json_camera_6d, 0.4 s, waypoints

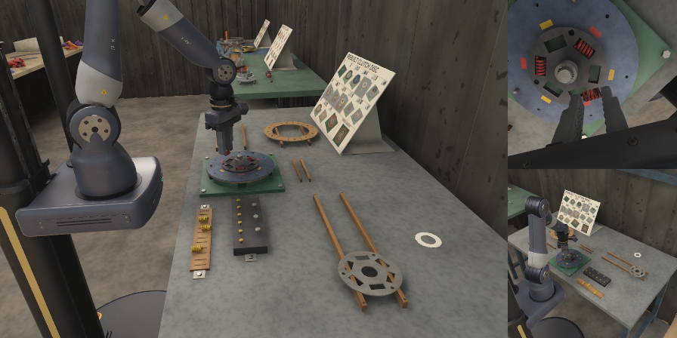R -82 -60 1008, 2 89 45, -51 40 -76, 24. Base. Camera 498, -3 -89 -46
{"arm": {"position": [-0.082, -0.060, 1.008], "rotation": [0.861, 0.213, -0.463, -0.509, 0.402, -0.761], "gripper": 0.024}, "base": [0.000, 0.000, 0.000]}

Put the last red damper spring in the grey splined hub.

{"arm": {"position": [-0.077, -0.050, 1.044], "rotation": [0.890, 0.185, -0.417, -0.455, 0.420, -0.785], "gripper": 0.020}, "base": [0.000, 0.000, 0.000]}
